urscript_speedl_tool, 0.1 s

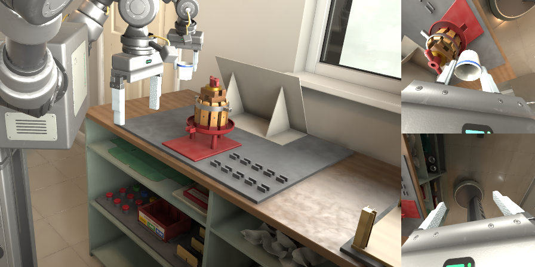R -110 271 767, 0 100 0, -47 0 -88, 110. L -30 291 1305, 4 97 26, -99 0 13, 54. Base. Camera 598, 3 38 93, 100 -8 0

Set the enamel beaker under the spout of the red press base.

speedl(in_tool([0.000, 0.000, 0.000, 0.00, 0.00, 0.00]), a=5) # right
rq_move(0) # right
speedl(in_tool([0.140, -0.040, -0.076, 0.44, 0.01, 1.57]), a=5) # left
rq_move(152) # left
set_base([0.000, 0.000, 0.00])
